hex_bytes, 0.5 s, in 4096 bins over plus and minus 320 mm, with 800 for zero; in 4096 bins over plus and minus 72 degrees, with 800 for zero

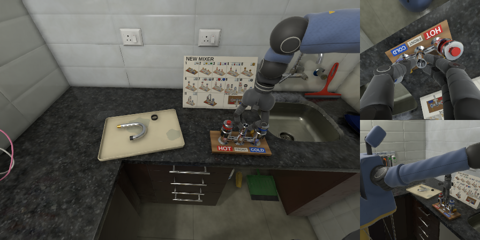R 288 482 467, -2 100 -1, -84 -1 54, 15, tips 0 -20 176, 15 19 178, -15 18 178. Base. Head -6 44. Camera 619, 0 70 72, 100 0 0

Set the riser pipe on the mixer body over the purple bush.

80F8058017E57F1D4EFE6800800800800800800800800800800800800800800
